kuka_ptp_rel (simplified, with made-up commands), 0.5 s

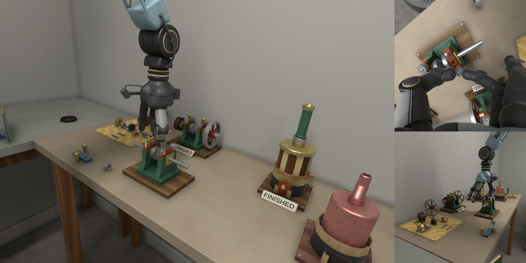R joints 10 29 -2 119 2 32 -59, 608 -116 977, -1 0 -100, 71 71 -1, 12, tips 0 -21 158, 30 100 174, 0 14 160, -30 99 175. Torso joints 568. Base. Camera 68 -464 1253, 87 35 -36, 40 -91 9

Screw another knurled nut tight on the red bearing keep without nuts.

PTP_REL {A1 -10.73, A2 2.93, A3 -14.16, A4 -3.18, A5 12.97, A6 6.89, A7 42.85}
GRIP(0.0)
SET_index({index_x 0.0, index_y -6.4, index_z 3.3})
SET_ring({ring_x 0.0, ring_y -1.5, ring_z 0.3})
